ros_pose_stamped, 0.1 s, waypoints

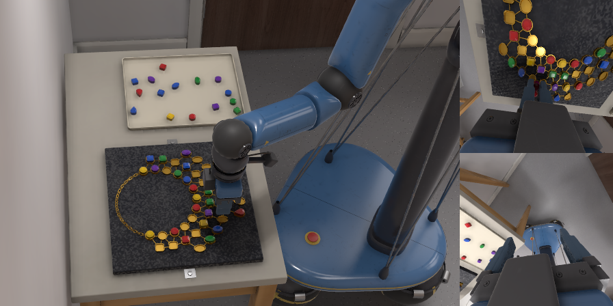R 532 12 141, 0 0 -100, 0 -100 0, 94. L 232 581 59, 0 -1 -100, 55 -84 1, 12. Base. Camera -69 1438 1387, 21 -58 -79, -90 -44 9
right_pose: {position: {x: 0.5316, y: 0.0116, z: 0.1412}, orientation: {x: 1.000, y: 0.000, z: 0.000, w: 0.000}}
right_gripper: {position: 0.0940}
left_pose: {position: {x: 0.2323, y: 0.5810, z: 0.0590}, orientation: {x: 0.959, y: 0.285, z: 0.000, w: 0.003}}
left_gripper: {position: 0.0123}
base: {forward: 0.0000, left: 0.0000, turn_left: 0.000}

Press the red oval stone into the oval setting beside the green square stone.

right_pose: {position: {x: 0.5318, y: 0.0109, z: 0.1408}, orientation: {x: 1.000, y: 0.000, z: 0.000, w: 0.000}}
left_pose: {position: {x: 0.2283, y: 0.5897, z: 0.0574}, orientation: {x: 0.955, y: 0.295, z: -0.002, w: 0.001}}
left_gripper: {position: 0.0000}
base: {forward: 0.0000, left: 0.0000, turn_left: 0.001}
